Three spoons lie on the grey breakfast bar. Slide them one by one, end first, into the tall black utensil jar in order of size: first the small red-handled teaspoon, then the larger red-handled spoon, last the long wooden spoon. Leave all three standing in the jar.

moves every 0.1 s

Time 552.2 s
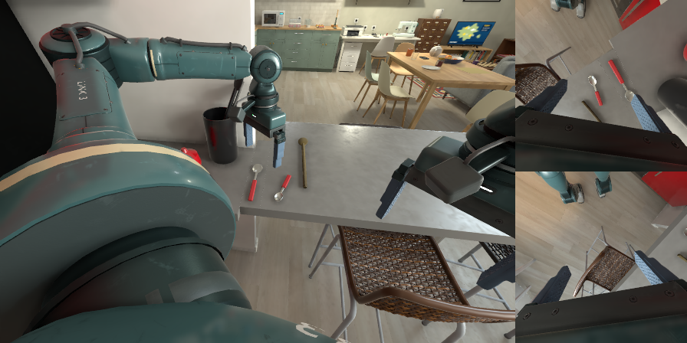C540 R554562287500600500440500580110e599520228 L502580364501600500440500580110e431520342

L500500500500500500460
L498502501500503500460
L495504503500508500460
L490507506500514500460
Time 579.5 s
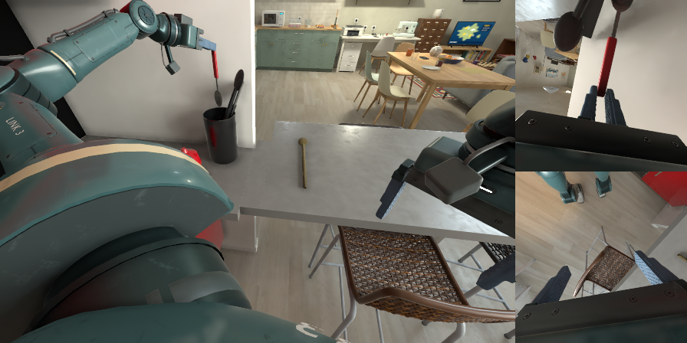C540 R556561288500600500440500580110e601520229 L465528434556534575420500559015e409530325

L496520502
L497527502
L498534501
L499538500
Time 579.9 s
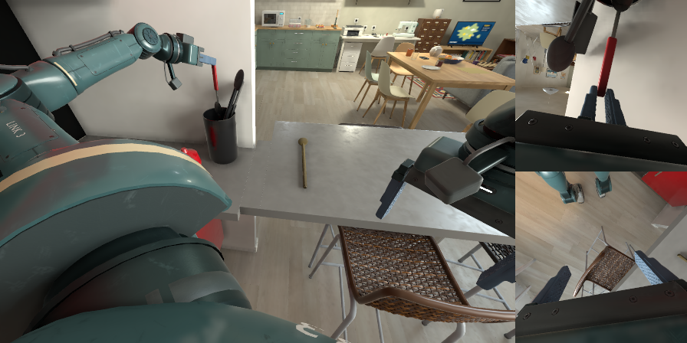C540 R556561288500600500440500580110e601520229 L464540435556534576420500559015e408532323

L499540500
L499540500
L500540500
L500538500
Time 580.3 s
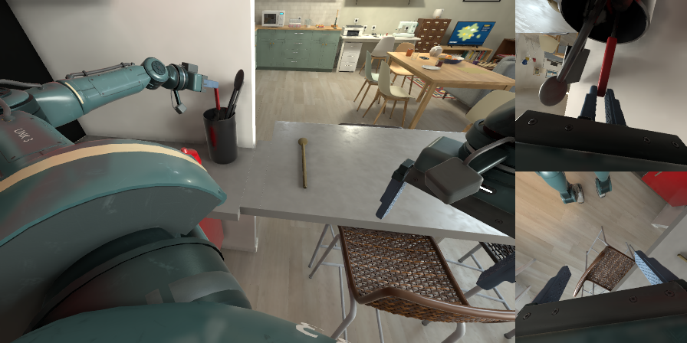C540 R556561288500600500440500580110e601520229 L464558435556534576420500559015e407537323

L500535500
L500531500
L500526499
L500520500
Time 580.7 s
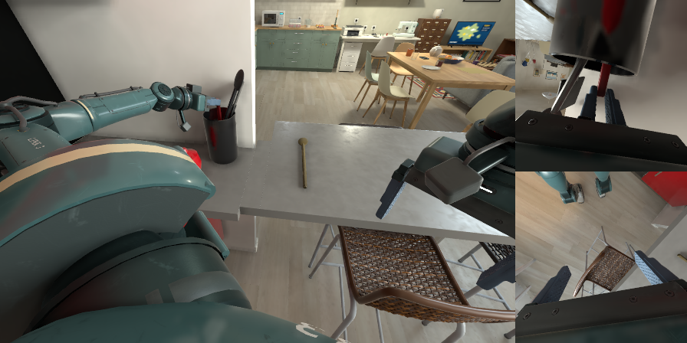C540 R556561288500600500440500580110e601520229 L464572435556534576420500559015e407542323

L500514500
L500509500500501500510
L499505500
L499501500500500500500
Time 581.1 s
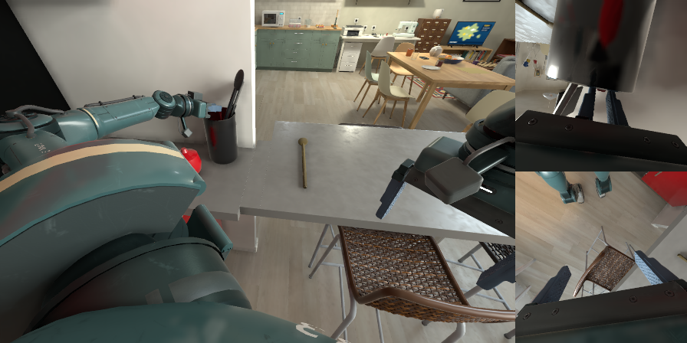C540 R556561288500600500440500580110e601520229 L464576435557534575420500560023e408545324

hold
hold
hold
hold
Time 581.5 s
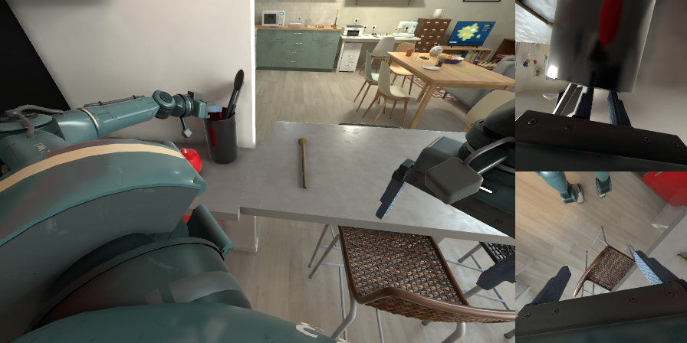C540 R554562287500600500440500580110e599520228 L463577434557534575420500560025e406546324

hold
L498495496
L495489491
L494484485499501501500
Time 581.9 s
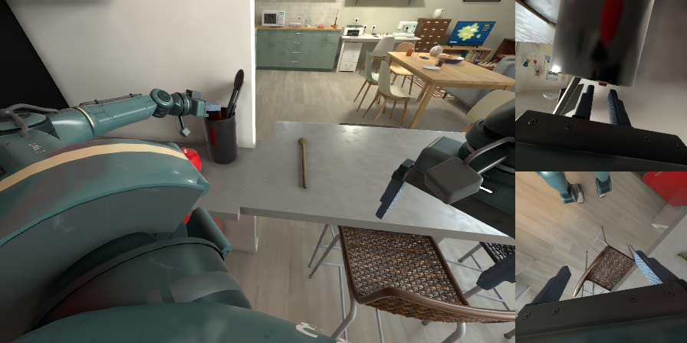C540 R556561288500600500440500580110e601520229 L463574433556534575420500560025e406544322

L497481481498503502500
L506483478496508503500
L516487475494514505515
L525491474492519508500
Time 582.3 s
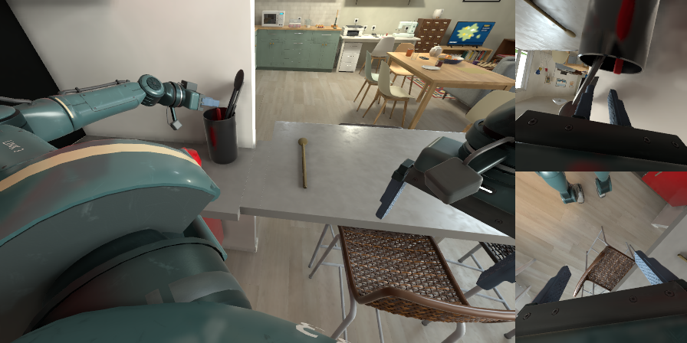C540 R554562287500600500440500580110e599520228 L464567423563541565428500570029e402540317

L531495473492522509500
L532497474493524510500
L532498474494524510500
L531501474494524511500
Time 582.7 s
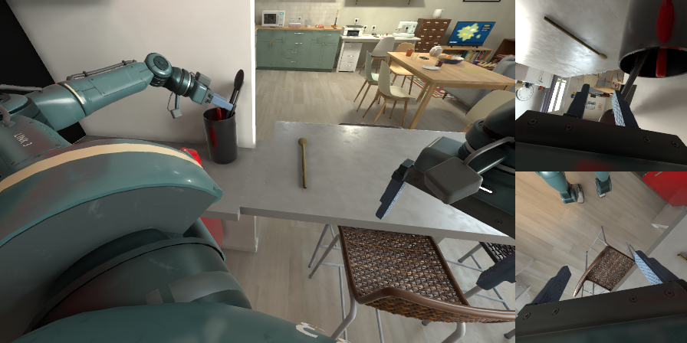C540 R554562287500600500440500580110e599520228 L478565411574557536457499590040e406538323

L530503475495524512500
L530505476497524512500
L530506476498524512500
L529508478499524512500
